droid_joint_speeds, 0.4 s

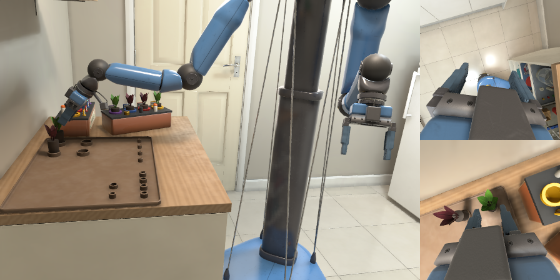R joints 52 23 77 -8 -66 13, 437 -726 108, 25 -52 -82, -90 -43 1, 44. L joints 10 -10 136 0 -104 0, 410 273 177, 37 7 -93, 17 -99 -1, 94. Torso joints 787. Base. Camera 1378 248 495, -87 -37 -33, -41 91 5

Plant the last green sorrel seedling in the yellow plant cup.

[0.00, 0.02, -0.06, 0.00, 0.04, 0.00, 0.53, 0.00, 0.00, 0.00, 0.00, 0.00, 0.00, 0.00, 0.000, 0.000, 0.000, 0.000]
